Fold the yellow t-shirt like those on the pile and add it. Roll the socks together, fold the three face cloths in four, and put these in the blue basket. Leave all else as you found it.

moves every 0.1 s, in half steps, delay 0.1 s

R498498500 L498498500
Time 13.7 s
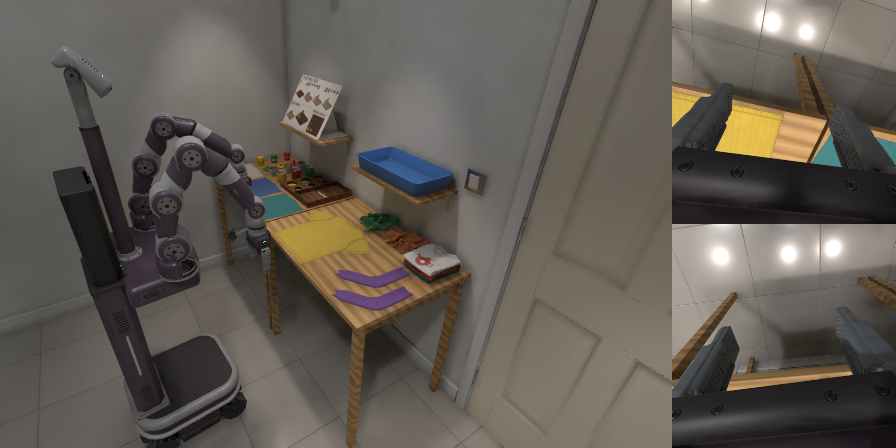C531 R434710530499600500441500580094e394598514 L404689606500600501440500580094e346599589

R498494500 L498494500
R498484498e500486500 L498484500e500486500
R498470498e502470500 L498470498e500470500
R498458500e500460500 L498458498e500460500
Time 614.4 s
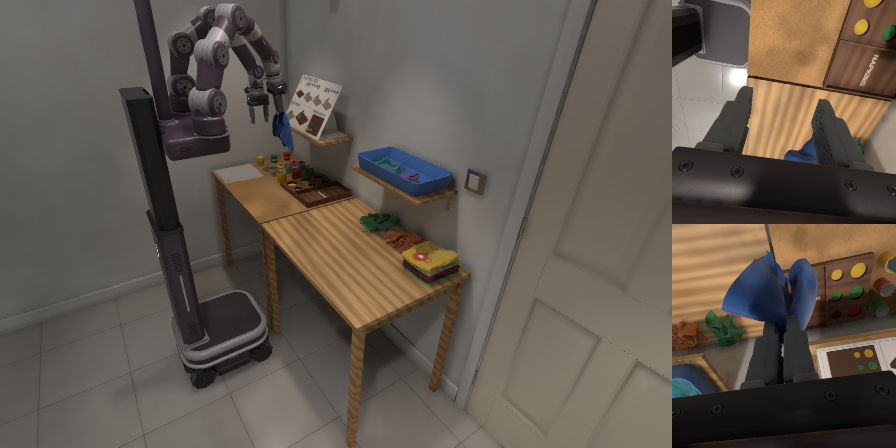C531 R442608679512599508447500585008e408513626 L414626705502600497585500553058e373515687

B500429500
B500431500
B500432499
B500434499
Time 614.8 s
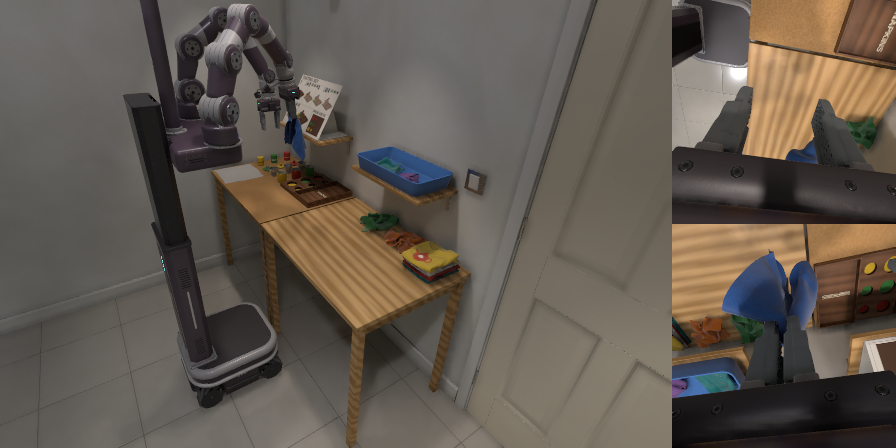C531 R459608653512599508447500585008e424513600 L431626679502600497585500553058e390515661

B500438500
B500441500
B499445500
B499449500
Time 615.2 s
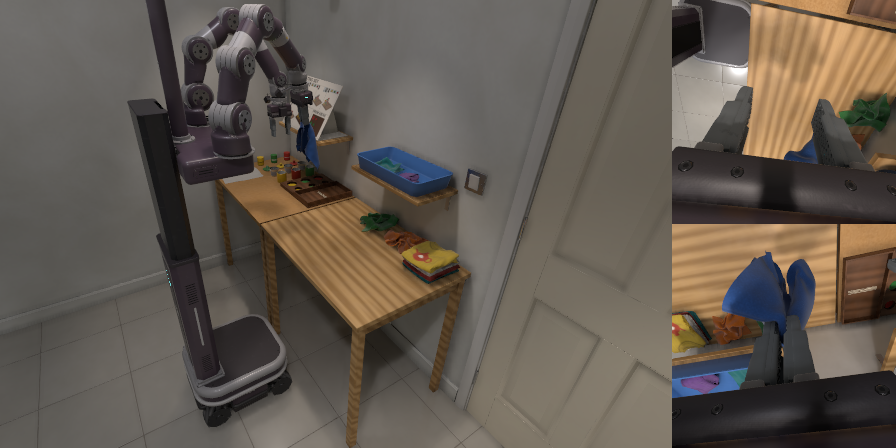C531 R474608630512599508447500585008e439513576 L445626655502600497585500553058e405515637

B500453500
B500457499
B500462499
B500468500
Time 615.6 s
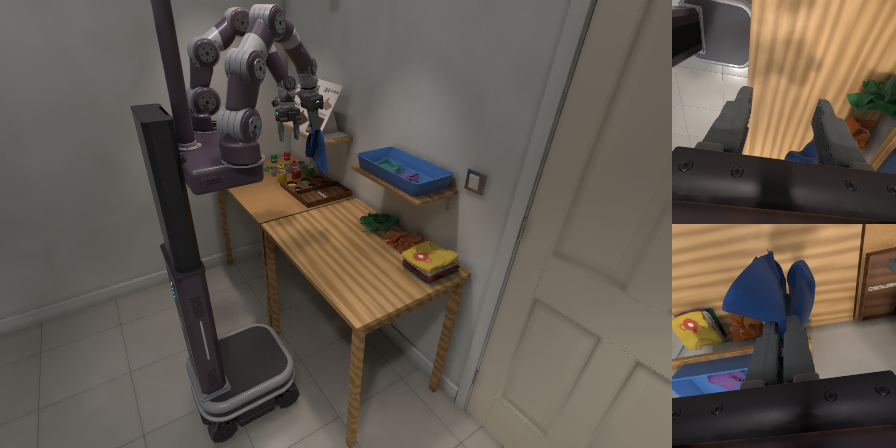C531 R484608613512599508447500585008e450513558 L456626638502600497585500553058e416515620

B500473500
B500478500
B500483500
B500489500
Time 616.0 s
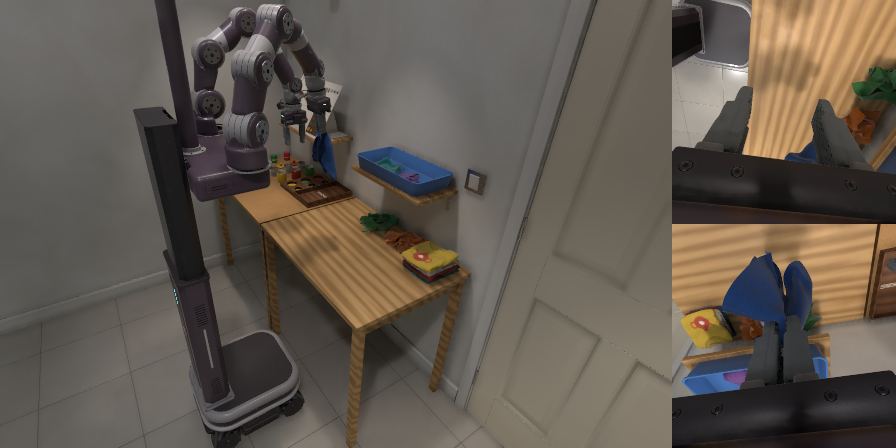C531 R490608603512599508447500585008e457513548 L462626629502600497585500553058e422515609

B500495500
R496498502 B504499500
B514500500
B527500501
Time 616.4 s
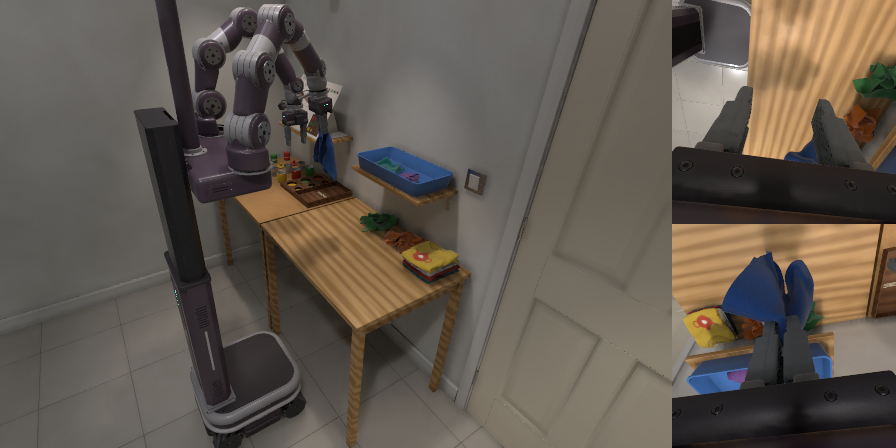C531 R492608602512599508447500585008e459513545 L463626627502600497585500553058e424515607

B538500501
B547500500
B552500500
B554500501
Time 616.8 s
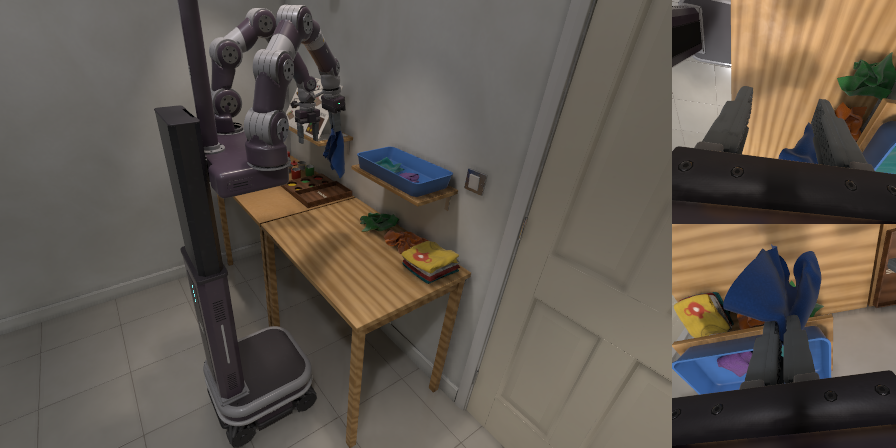C531 R507608612512599508447500585008e472513554 L478626637502600497585500553058e438516615

B552500501
B547501501
B540501501
B530500500
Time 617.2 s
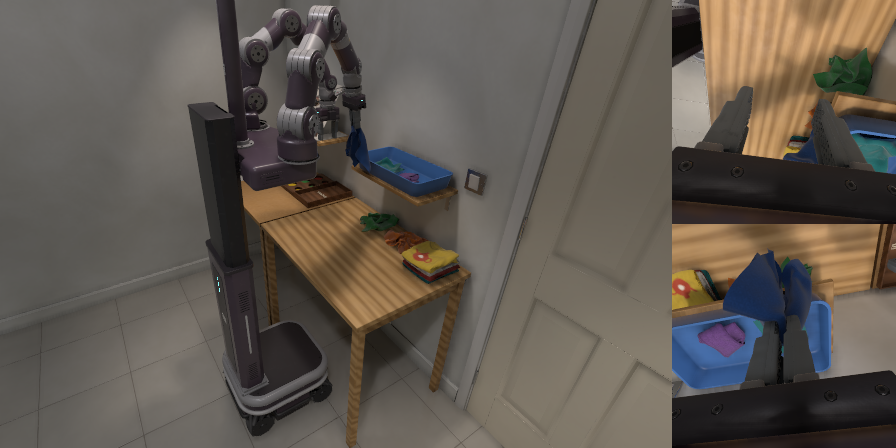C531 R526608624512599508447500585008e491512566 L497627650502600497585500553058e456515627

B518500500
hold
hold
hold
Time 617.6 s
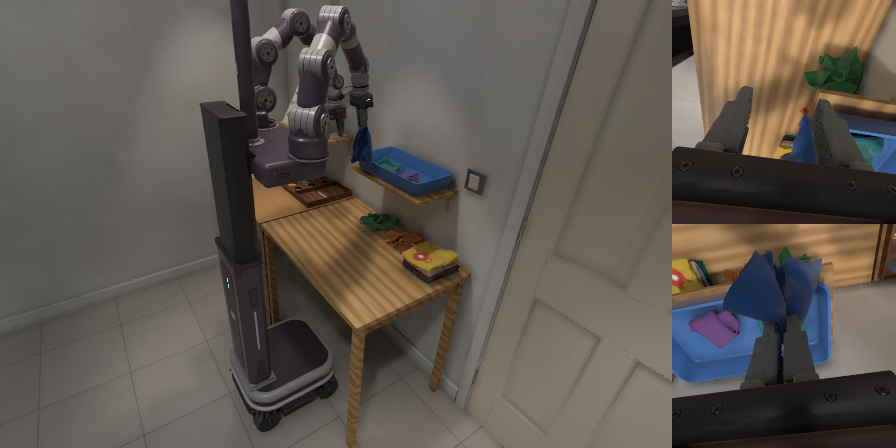C531 R531608628512599508447500585008e498512570 L502627653502600497584500553058e463515632

hold
hold
hold
hold
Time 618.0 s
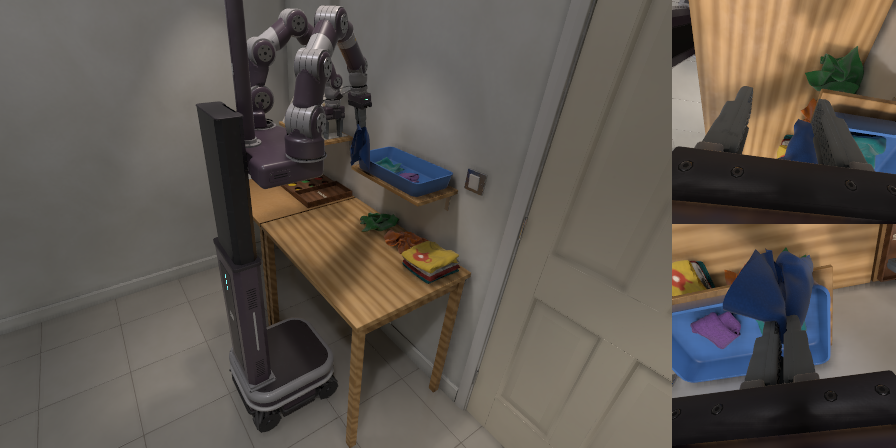C531 R530608627512599508447500585008e498513571 L502626653502600497584500553058e463515632

hold
hold
hold
hold
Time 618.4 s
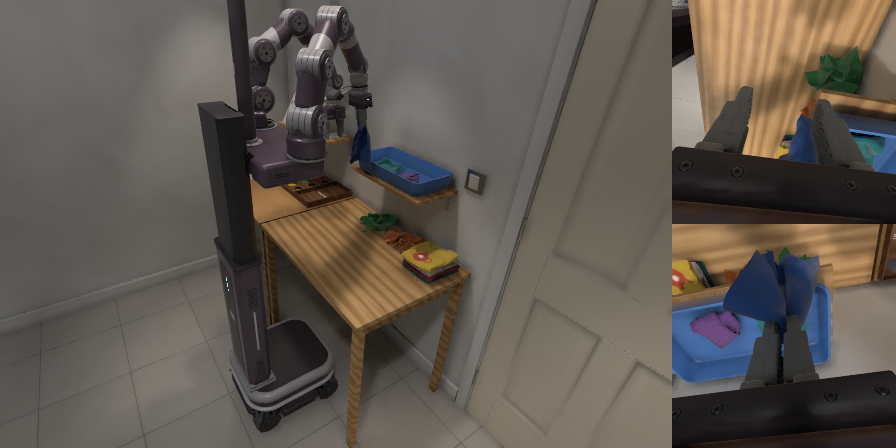C531 R530608627512599508447500585008e498513570 L502626653502600497584500553058e463515632

hold
hold
hold
hold
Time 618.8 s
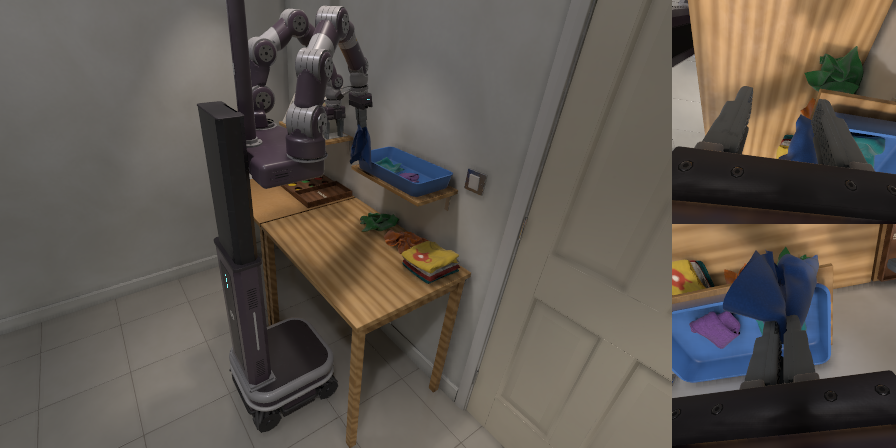C531 R531608628512599508447500585008e498513571 L502626653502600497584500553058e463515632

hold
hold
hold
hold
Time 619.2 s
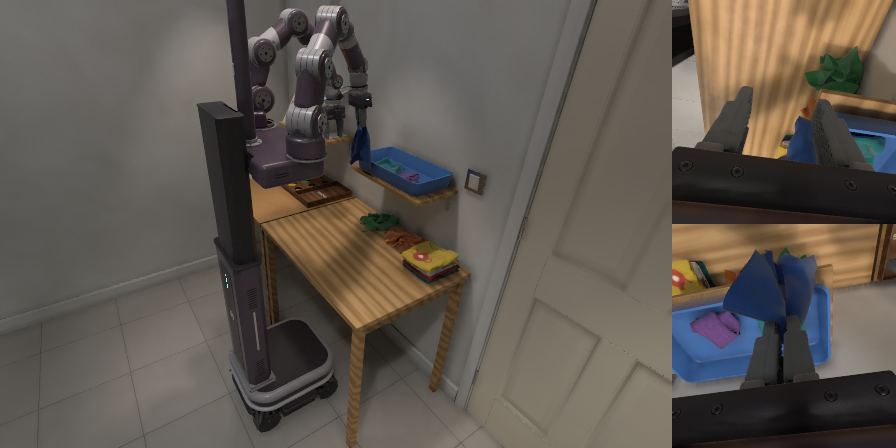C531 R530608627512599508447500585008e498513570 L502626653502600497584500554058e463515632

hold
hold
hold
hold
B495500500
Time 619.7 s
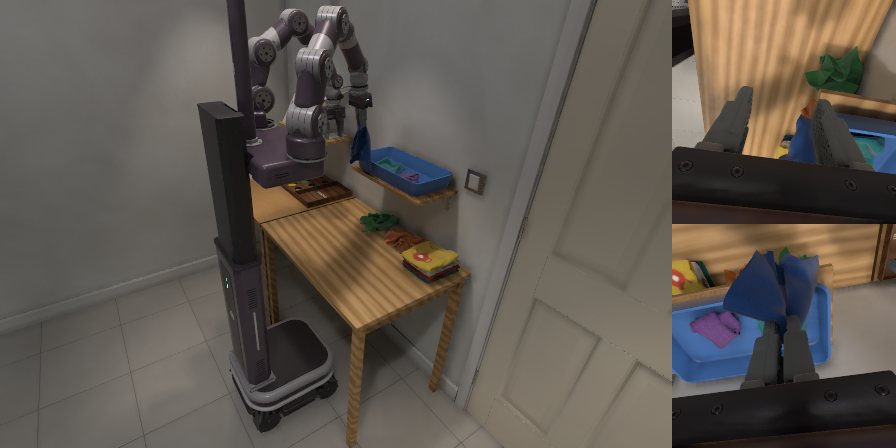C531 R531608627512599508447500585008e498513571 L502626653502600497584500553058e463515632

B483500500
B469500500
B457500499
B447500499
